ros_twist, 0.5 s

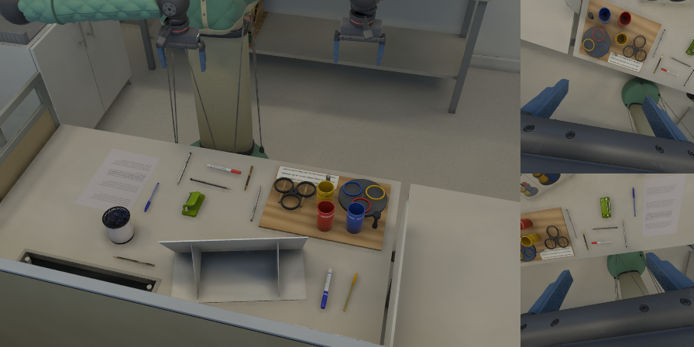R 631 118 544, 0 0 -100, 0 -100 0, 110. L 574 626 574, 0 0 -100, 0 -100 0, 110. Base. Camera 1944 616 1519, -67 -14 -72, -18 98 -3

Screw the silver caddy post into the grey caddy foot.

right_twist: {linear: {x: 0.001, y: -0.003, z: 0.000}, angular: {x: 0.00, y: 0.00, z: 0.00}}
right_gripper: {position: 0.110}
left_twist: {linear: {x: 0.002, y: -0.003, z: 0.002}, angular: {x: 0.00, y: 0.00, z: 0.00}}
left_gripper: {position: 0.110}
cmd_vel: {linear: {x: -0.001, y: 0.011}, angular: {z: 0.012}}
